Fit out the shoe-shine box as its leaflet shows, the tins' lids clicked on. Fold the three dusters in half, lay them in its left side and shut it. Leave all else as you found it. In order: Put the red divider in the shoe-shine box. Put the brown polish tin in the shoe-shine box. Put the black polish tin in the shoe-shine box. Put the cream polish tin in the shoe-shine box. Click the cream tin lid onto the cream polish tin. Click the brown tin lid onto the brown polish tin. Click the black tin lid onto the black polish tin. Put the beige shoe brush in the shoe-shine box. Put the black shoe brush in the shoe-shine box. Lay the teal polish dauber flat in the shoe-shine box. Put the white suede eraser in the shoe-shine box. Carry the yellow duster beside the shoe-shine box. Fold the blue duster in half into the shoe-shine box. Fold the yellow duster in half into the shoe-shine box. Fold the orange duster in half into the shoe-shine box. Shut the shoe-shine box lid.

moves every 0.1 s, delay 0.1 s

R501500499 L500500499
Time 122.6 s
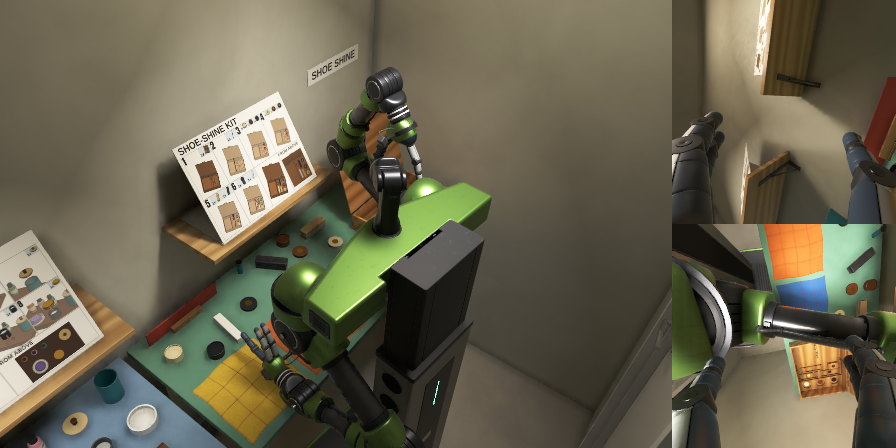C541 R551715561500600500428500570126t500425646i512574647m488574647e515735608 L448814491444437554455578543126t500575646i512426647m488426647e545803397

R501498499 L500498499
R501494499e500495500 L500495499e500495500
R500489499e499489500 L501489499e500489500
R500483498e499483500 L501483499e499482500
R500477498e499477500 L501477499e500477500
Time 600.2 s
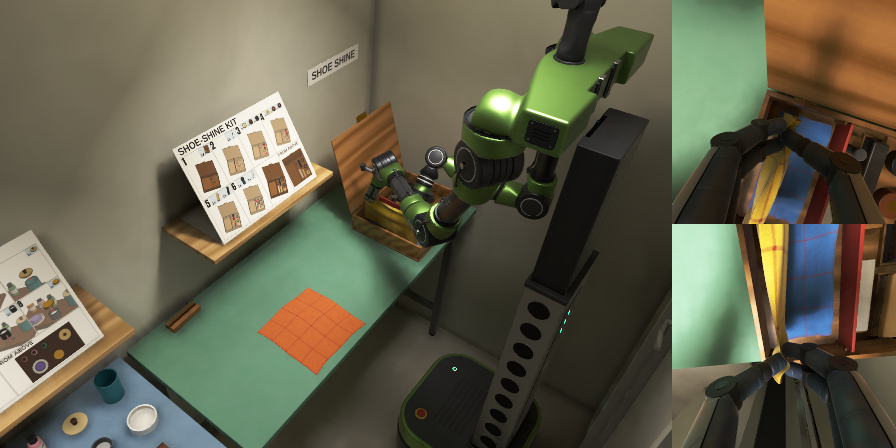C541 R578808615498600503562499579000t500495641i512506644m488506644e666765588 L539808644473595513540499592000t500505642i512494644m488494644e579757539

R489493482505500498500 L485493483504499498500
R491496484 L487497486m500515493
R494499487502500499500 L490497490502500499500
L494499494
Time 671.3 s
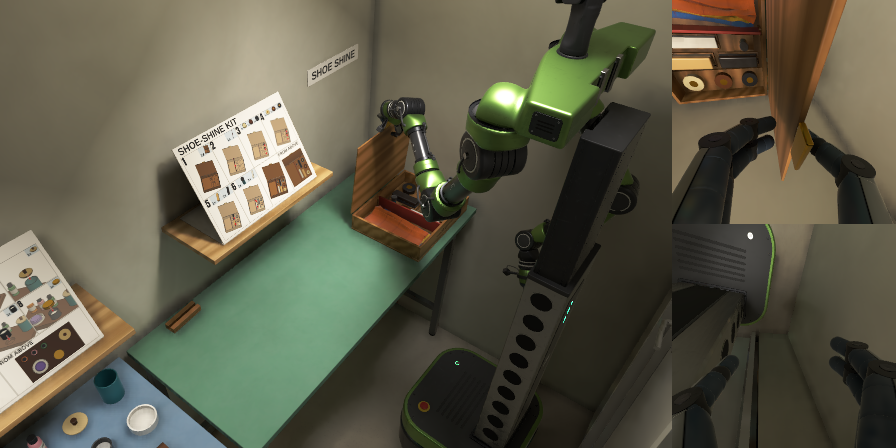C541 R684870580528596506535484592100t500441646i512558647m488558647e719744569 L558754677506584554424468557022t500522647i512483647m488482647e586750560

Lt500496499
Lt500496499
hold
L506501494501500501500
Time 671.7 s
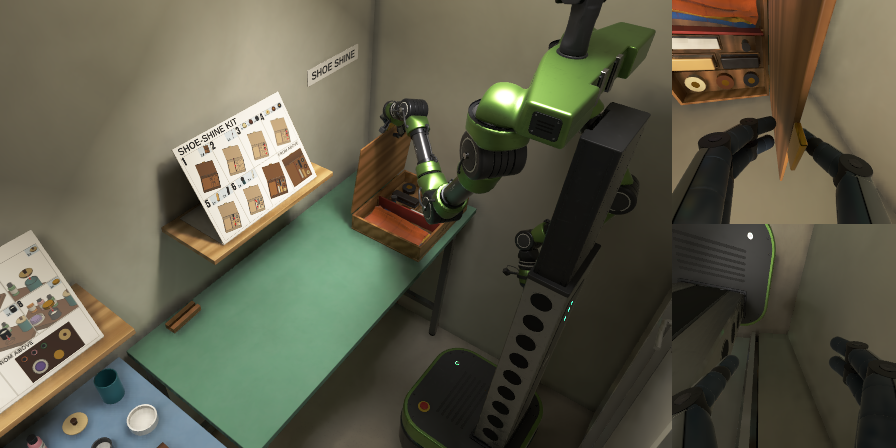C541 R684870581528596506535484592100t500441646i512558647m488558647e719744569 L558754677506584554424469557018t500518646i512483646m488482647e586750560

R500500499 L516504486503501503500
L526507478504501505500
L531509474505500506500
L533511473505500506500
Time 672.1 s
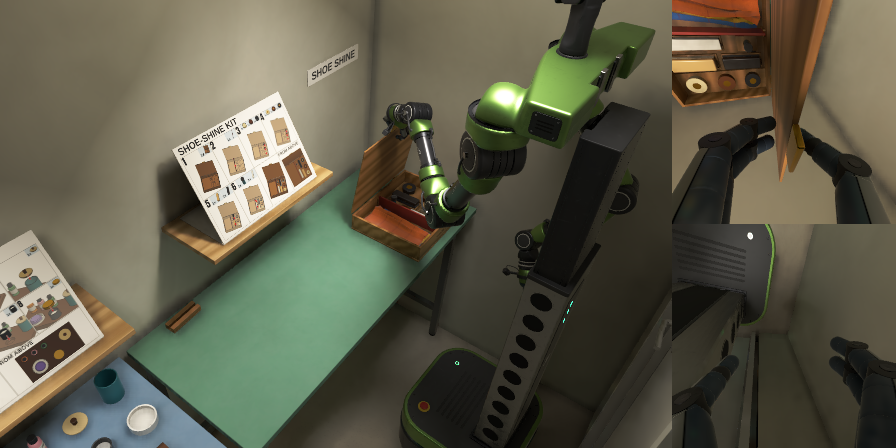C541 R684870581528596506535484592100t500441646i512558647m488558647e719744570 L564756672503583556426464557018t500517645i512483646m488482647e590755553

L533513473505500506500
L532515474505500506500
L530517475505500506500t500501500
L529519475505500506500
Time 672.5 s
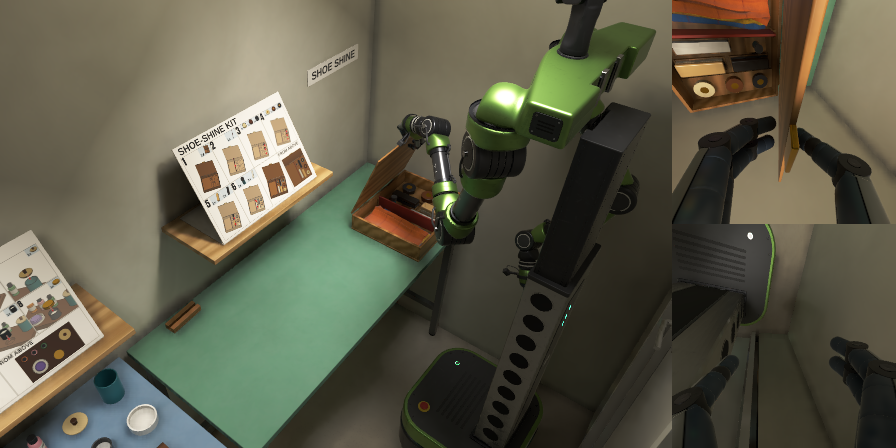C541 R684870581528596506535484592100t500441646i512558647m488558647e719744570 L575760664497579561429455554017t500517645i512483646m488482647e596760540

L529521476505500506500
L529523476505500506500
L528525477505500506500
L526526478505500506500
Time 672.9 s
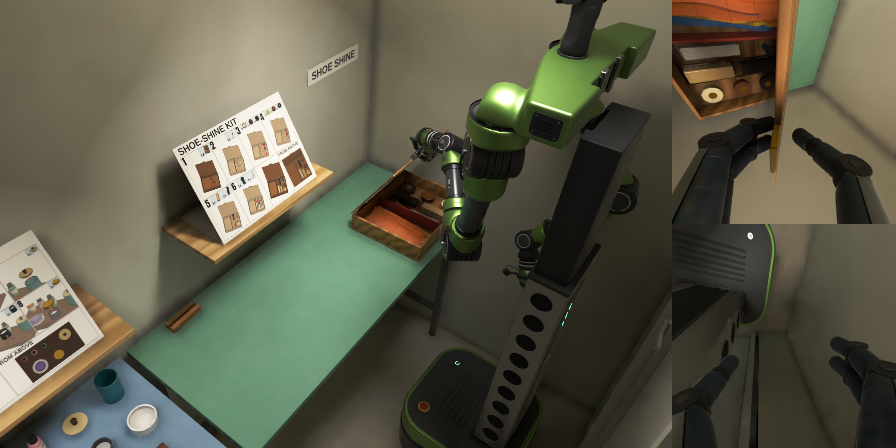C541 R684870581528596506535484592100t500441646i512558647m488558647e719744570 L585767656491575566432447551018t500518645i512483647m488482647e598763528

L525527479505501506500
L524529480505501506500m500501500
L523531481505500506500
L522533482505500506500
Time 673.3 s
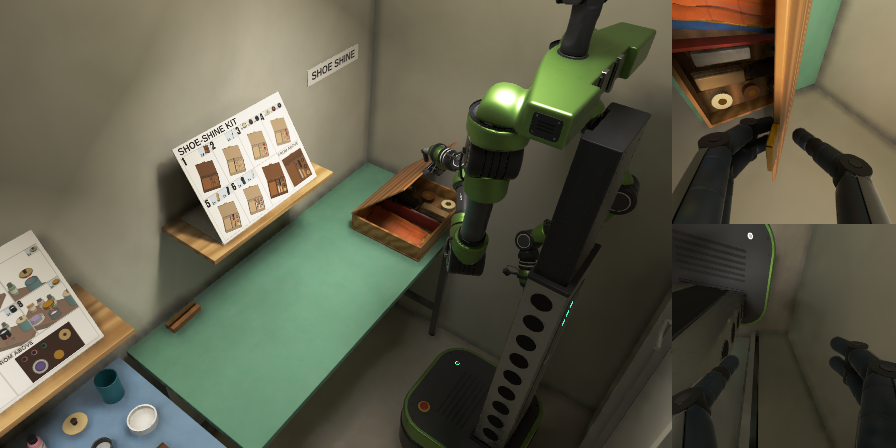C541 R684870581528596506535484592100t500441646i512558647m488558647e719744570 L593777650486570570437440548019t500518645i512483647m488482647e598765518

L521534483505500506500m500502499
L519534484504500506500
L517534485504500506500m500503499
L515533487504500505500
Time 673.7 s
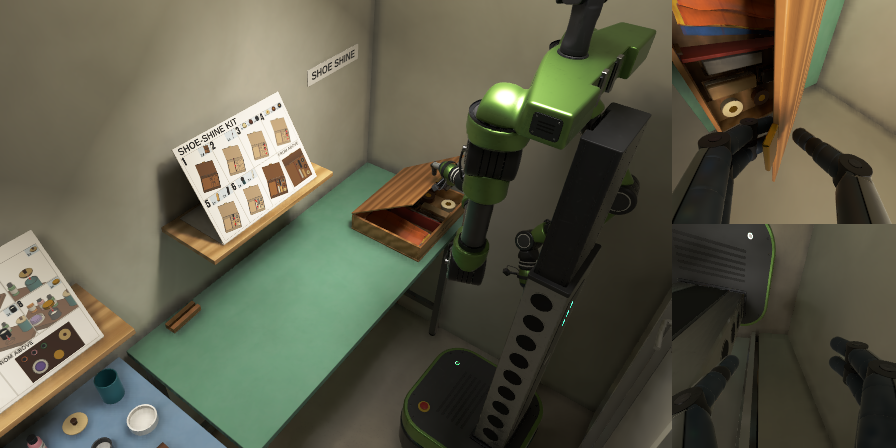C541 R684870580528596506535484592100t500441646i512558647m488558647e719744570 L600788644481565573441432545019t500518645i512483647m488482647e598765512

L513532489504501505500
L512530490504500505500
L510528492504500504500m500503499
L508525493503500504500
